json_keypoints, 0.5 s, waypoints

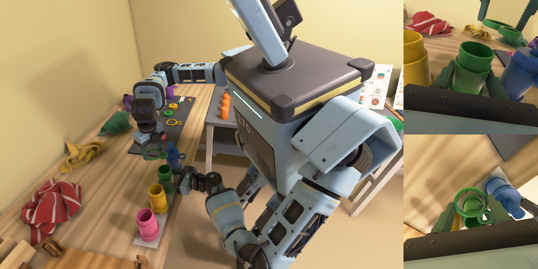R 437 -168 156, 0 0 -100, -85 -53 0, 63. L 406 -98 72, 78 -60 -17, -61 -80 -1, 57. Base. Camera 445 464 718, -26 -75 -61, -95 32 1
{"right": {"points": [437.1, -167.6, 275.7, 471.9, -145.8, 155.7, 401.7, -189.4, 155.8]}, "left": {"points": [311.7, -26.6, 92.1, 382.5, -128.9, 71.5, 429.3, -67.4, 71.9]}, "base": [0.0, 0.0, 0.000]}

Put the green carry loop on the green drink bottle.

{"right": {"points": [407.4, -100.9, 265.7, 439.4, -80.1, 145.7, 374.4, -120.5, 145.8]}, "left": {"points": [311.7, -26.2, 92.2, 384.9, -124.9, 71.3, 426.0, -71.4, 71.5]}, "base": [0.5, 0.3, 0.000]}
